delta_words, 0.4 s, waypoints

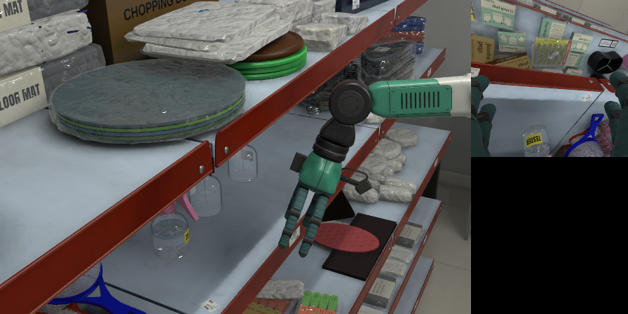R 91 580 864, -37 92 -16, -15 -23 -96, 126, tips 18 -74 147, 18 74 147, -18 74 147, -18 -74 147. Camera 666, -2 44 90, 100 3 0

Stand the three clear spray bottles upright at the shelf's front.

R left 76 up 16 near 55 tipnear 22 cw 25 tipleft 12t500500500
